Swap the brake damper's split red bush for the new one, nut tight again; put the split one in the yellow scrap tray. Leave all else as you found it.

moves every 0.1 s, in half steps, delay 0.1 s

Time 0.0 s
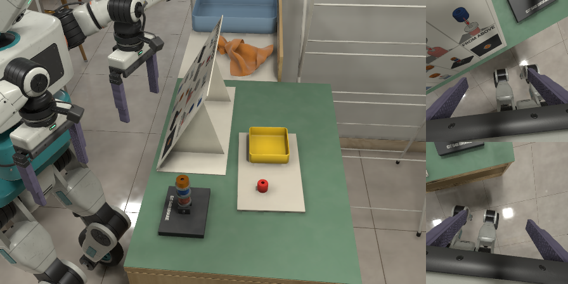C542 R412682422500600500456500410128e368637365 L446680487500600500456500410128e463628559

hold
R500496500 L500496500
R500482500e500482500 L500482500e500482500
R500466500e500466500 L500466500e500464500
R500454500e500456500 L500454500e500456500
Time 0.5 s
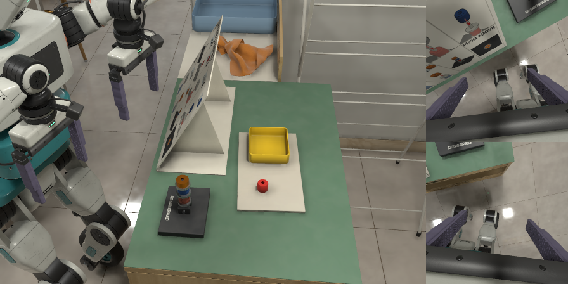C542 R412679421500600500456500410128e368635365 L446677487500600500456500410128e463626559

R500448500e502454501 L500448500e498454499
R500452500e502456501 L500452500e498456499
R500458500e500458500 L500458500e500460500
R500462500e500460500 L500462500e500462500
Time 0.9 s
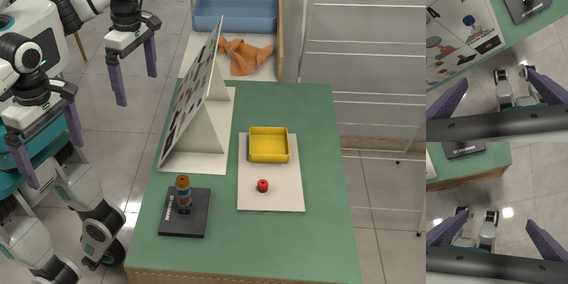C542 R412668422500600500456500410128e368625365 L446667487500600500456500410128e462616559

R500464500e500462500 L500464500e500462500
R500462500e500462500 L500462500e500462500
R500468500e498464499 L500468500e502464501
R500482500e498474499 L500482500e502474501
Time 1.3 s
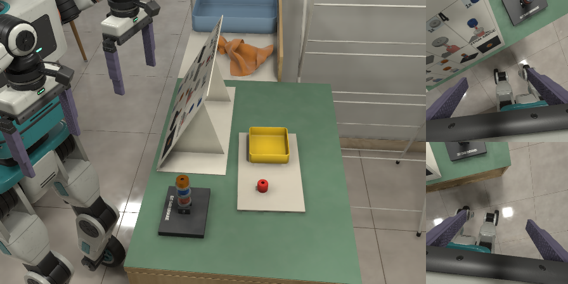C542 R412660422500600500456500410128e368617365 L446658487500600500456500410128e463608559

hold
hold
hold
hold
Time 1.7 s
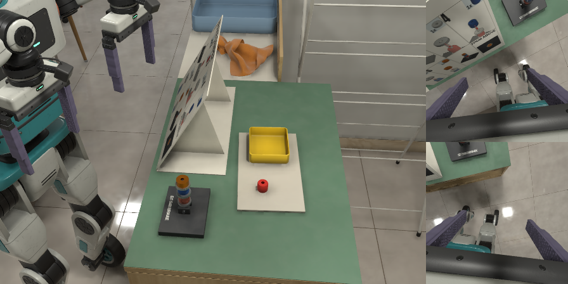C542 R412659421500600500456500410128e368613365 L446657487500600500456500410128e463605559

hold
B502500494
B508500480
L500500497 B516499462
R501502496 B522499448
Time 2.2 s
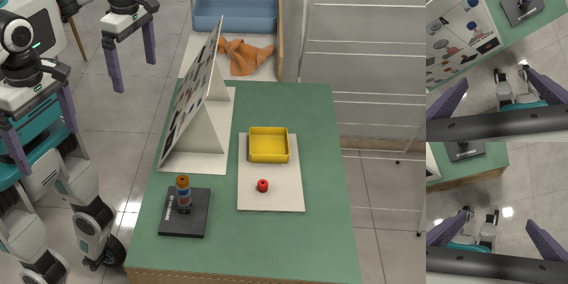C542 R411659420500600500454500411128e366613364 L447657485500600500454500411128e466605556

B524499441
R498500499 B524499442
B520499451
L500500500 B514499466
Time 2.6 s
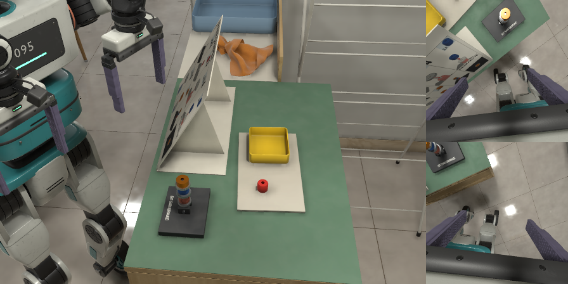C542 R407659405500600500440500420128e352613358 L453657463500600500440500420128e483605531

R500498503 B506500485
L499498504
hold
hold
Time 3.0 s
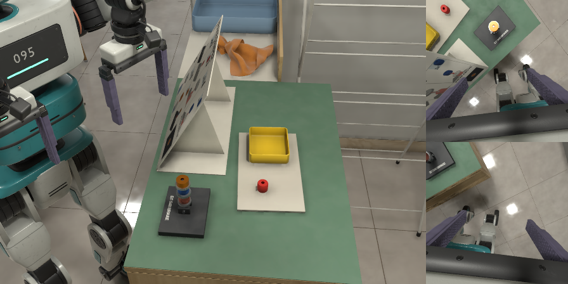C542 R404659401500600500435500424128e347613357 L454657455500600500435500424128e488605521

hold
hold
hold
L508510493500522500460
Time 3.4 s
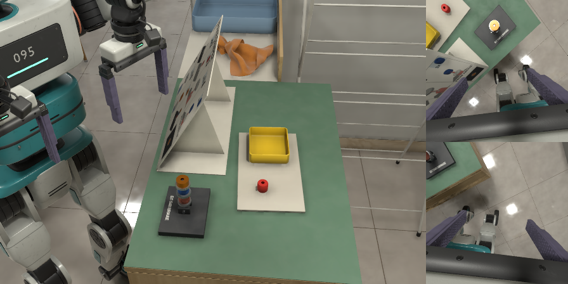C542 R404659401500600500435500424128e347613357 L454657456500600500435500424128e488605521

L520524485500548500460
L530534478500574500460
L538540472500594500500
L542542467500602500500e507532485
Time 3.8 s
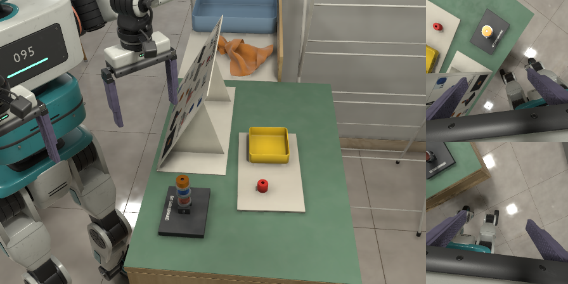C542 R404659401500600500435500424128e347613357 L458661453500600500413500450128e490610520

L543542466498602499460
L545540464498602499466
L546538465498604499500
L545540467498604499500
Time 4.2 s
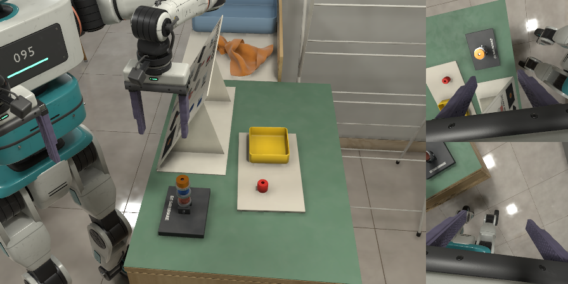C542 R404659401500600500435500424128e347613357 L467671446499600501403499525080e491617515

L541540469498600499500e501524486
L533536475498582499500e500516490
L524528483498560499500e499510492
L512516492498532499500e500506497
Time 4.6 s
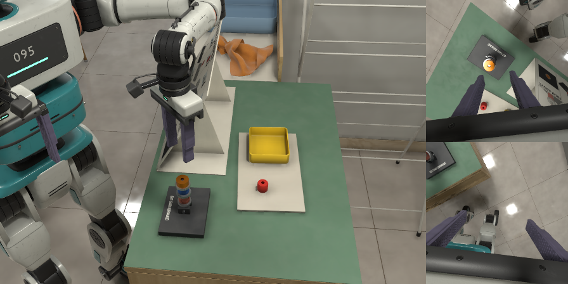C542 R404659401500600500435500424128e347613357 L476679439499600501443499582054e491623512

Le500500500
hold
L500500500498500499500
hold
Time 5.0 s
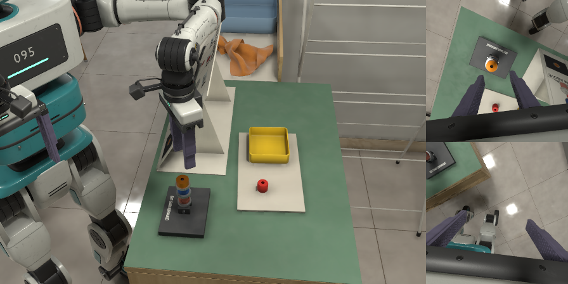C542 R404659401500600500435500424128e347613357 L478681438500600500456500590054e491624511

hold
Le499482502
Le496458505
Le492442504
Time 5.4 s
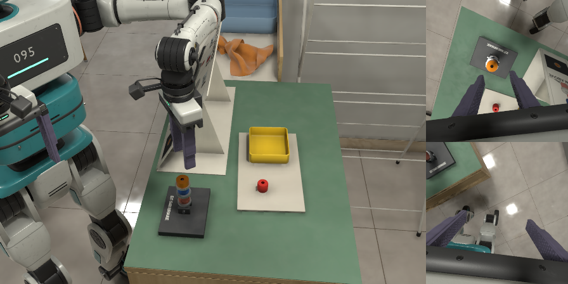C542 R404659401500600500435500424128e347613357 L478681438500600500456500590054e491622512

Le490446502
Le489450501
Le486446499
Le481444498
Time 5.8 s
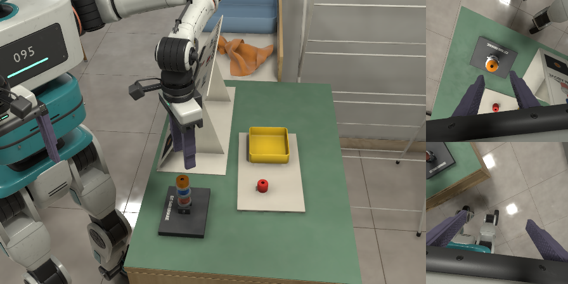C542 R404659401500600500435500424128e347613357 L478681438500600500456500590054e489611512

Le481448495
hold
hold
hold
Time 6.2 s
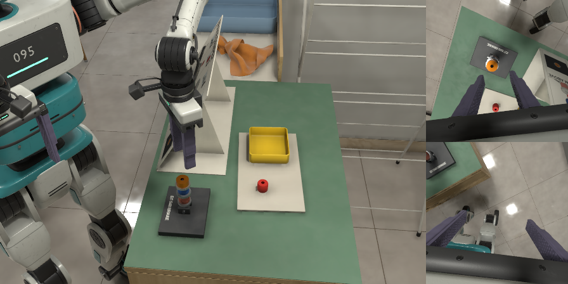C542 R404659401500600500435500424128e347613357 L478681438500600500456500590054e486601512

hold
hold
L498506499500520500500e500502497
L498512496500542500500
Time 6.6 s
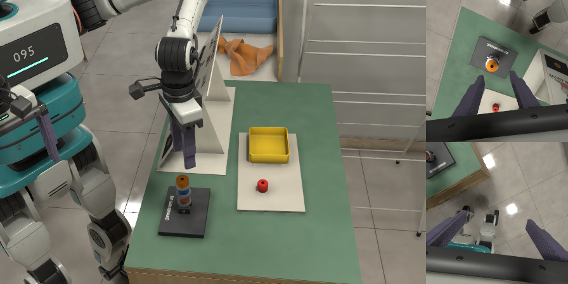C542 R404659401500600500435500424128e347613357 L478681438500600500457500590054e486601512

L494518488500568500500
L495524481500588500500e504520480
L494528482500598500500e504520480
L494528488500602500500e506524487
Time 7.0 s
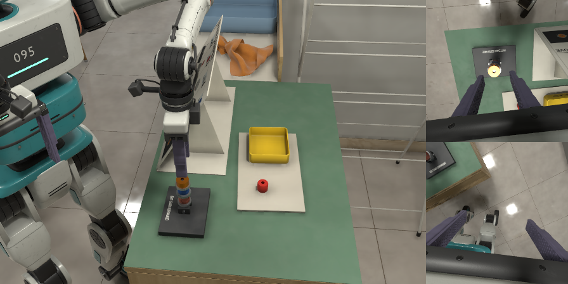C542 R404659401500600500435500424128e347613357 L477686435500600500512500599054e487604509

L498528493500604500500e506526492
L501528498498604499500e507526498
L500528500497602500500e507526501
L500526500499596502500e506522499
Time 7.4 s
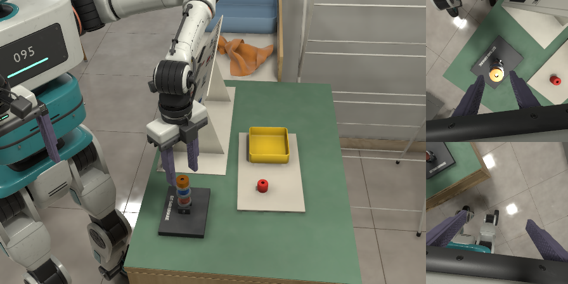C542 R404659401500600500435500424128e347613357 L476692434500600500579500562054e488610507

L500520500500576500500
L500514500500554500500
L500508500500528500500
hold
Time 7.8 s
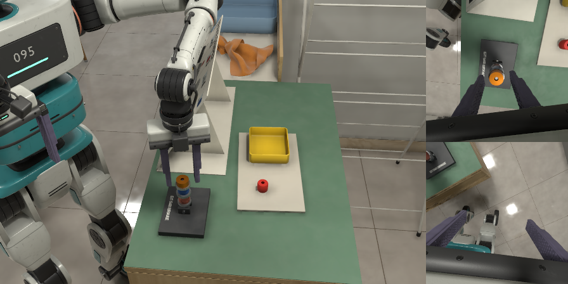C542 R404659401500600500435500424128e347613357 L476696434500600500599500515054e489614507

hold
hold
L498502499
L497504500500500500464
L497504500
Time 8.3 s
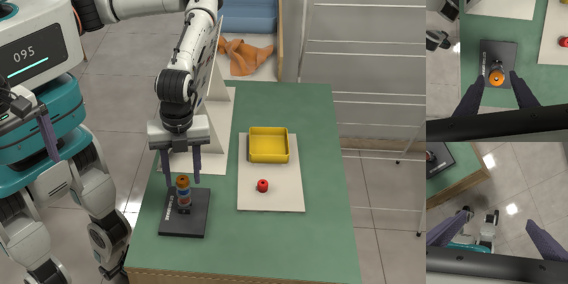C542 R404659401500600500435500424128e347613357 L476696434500600500599500514054e489614506

hold
hold
hold
hold
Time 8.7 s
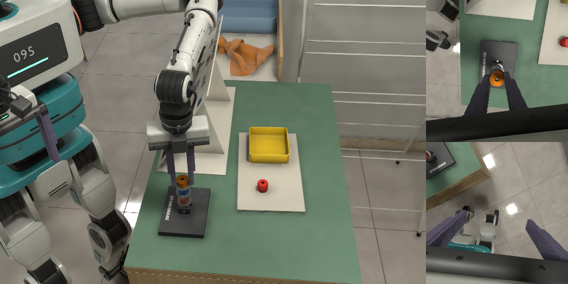C542 R404659401500600500435500424128e347613357 L476697434500600500599500514029e489614506

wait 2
L500500500500464500500
L500500500500428500500e497488500
L500500500500406500500
L500500500500396500500
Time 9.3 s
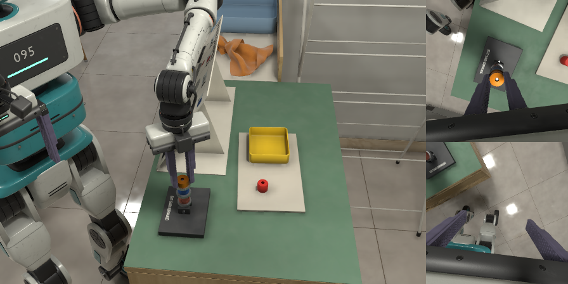C542 R404659401500600500435500424128e347613357 L476697434500600500588500548029e489613506

L500500500500390500500e497488497
L500500500500388500500
L500500500500390500500e495486496
L500500500500390500500
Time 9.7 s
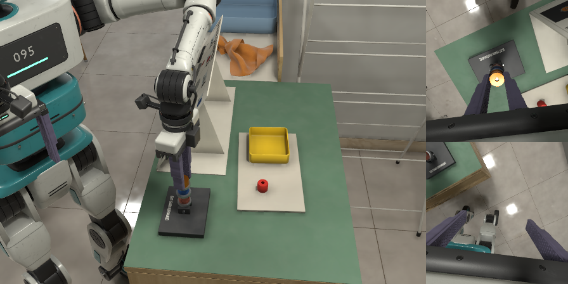C542 R404659401500600500435500424128e347613357 L476697434500600500524500597029e488611506

L500500500500390500500e494484495
L500500500500390500500
L498500499500390500500
L498500499500388500500e492482494
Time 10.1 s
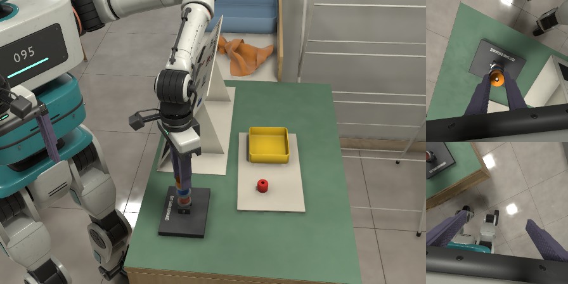C542 R404659401500600500435500424128e347613357 L476697434500600500445500583029e487608505

L500500497500390500500
L501500498500390500500
L501500498500390500500e491480492
L501500498500390500500
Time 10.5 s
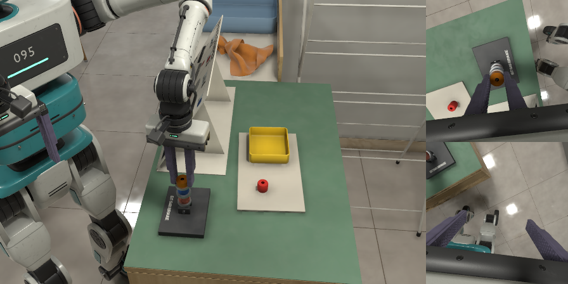C542 R404659401500600500435500424128e347613357 L476697434500600500401500514029e486605505

L501500498500390500500
L501500498500388500500e489480491
L501500498500388500500e493488492
L501500498500390500500
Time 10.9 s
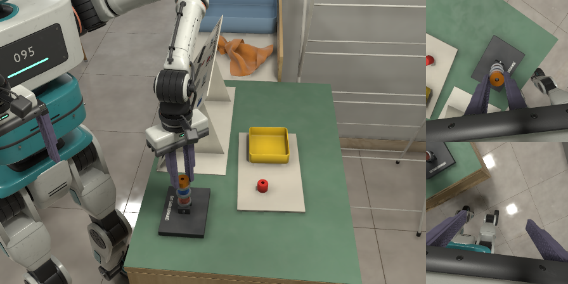C542 R404659401500600500435500424128e347613357 L476697434500600500423500436029e484600503

L501500498500390500500e498498499
L501500498500390500500e503506503
L501500498500390500500
L501500498500390500500e500500500
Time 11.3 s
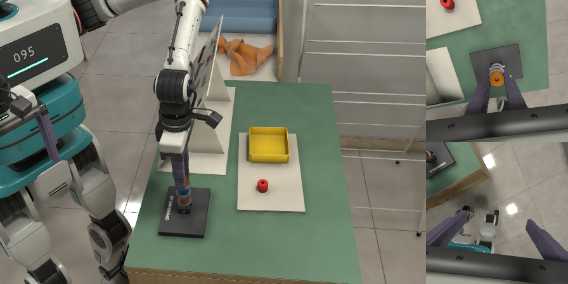C542 R404659401500600500435500424128e347613357 L476697434500600500496500400029e483600503

L501500498500390500500
L501500498500390500515
L501500498500400500508
L501500498500416500500
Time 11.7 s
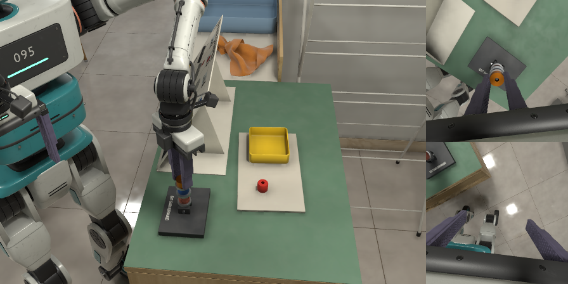C542 R404659401500600500435500424128e347613357 L476697434500600500570500429029e483599502

L500500500500450500500
hold
hold
L500500500
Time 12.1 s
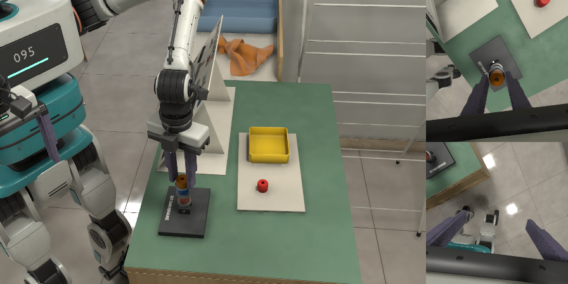C542 R404659401500600500435500424128e347613357 L476697434500600500588500453037e482597502

hold
L500500500500500500500
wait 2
L500500500500536500500
L500500500500572500500
L500500500500594500500e509516505
